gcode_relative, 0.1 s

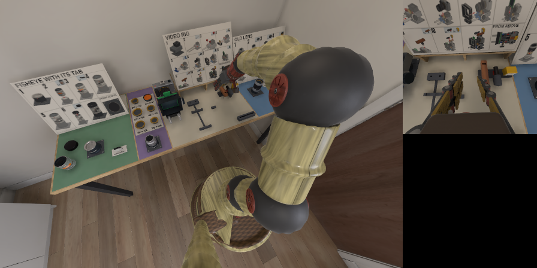R 616 -154 146, 54 4 -84, 6 -100 -1, 38. Base. Camera 37 168 713, 46 -16 -87, -33 -94 0

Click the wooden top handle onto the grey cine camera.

G91 G1 X4.7 Y-15.7 Z-8.3 A-0.2 B-0.7 C0.1 S37.9
